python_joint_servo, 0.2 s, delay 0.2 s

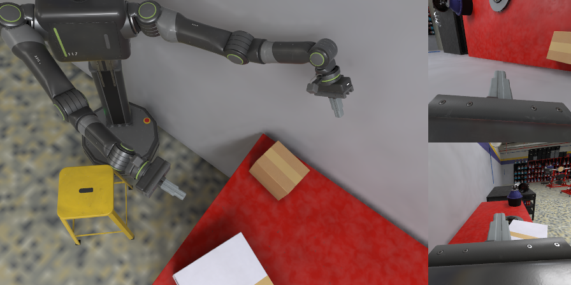R joints 82 -17 36 45 -26 -33, 768 260 1458, 65 76 -1, 76 -65 0, 0. L joints 83 71 32 28 -82 79, 588 783 1535, 62 41 -67, -56 -37 -74, 0. Torso joints 931. Camera 994 182 2407, -36 19 -91, 16 98 14
right.servo_j([1.430, -0.302, 0.621, 0.779, -0.447, -0.581])
right.gripper.move(0.000)
left.servo_j([1.444, 1.232, 0.559, 0.483, -1.425, 1.387])
left.gripper.move(0.000)
torso.move(0.931)

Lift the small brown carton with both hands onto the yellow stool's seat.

right.servo_j([1.442, -0.299, 0.607, 0.788, -0.444, -0.584])
left.servo_j([1.466, 1.227, 0.539, 0.466, -1.421, 1.378])
torso.move(0.916)
